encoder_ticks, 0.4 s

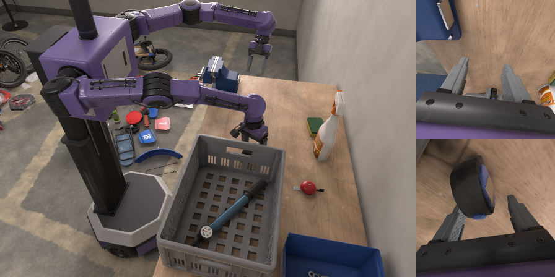R joints 101 -8 31 41 125 70 135, 665 -58 911, 12 0 -99, -82 56 -10, 72. L joints 97 41 76 48 -20 -107 -62, 626 328 1019, -7 -41 -91, 98 -18 0, 58. Torso joints 790. Camera 636 -858 1742, -13 69 -71, 98 20 1
3196,1961,2397,2510,3469,2841,3584,72,3149,2518,2907,2590,1815,827,1344,58,790

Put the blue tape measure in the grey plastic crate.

3203,1953,2365,2511,3458,2893,3645,72,3149,2518,2907,2591,1815,827,1344,58,790
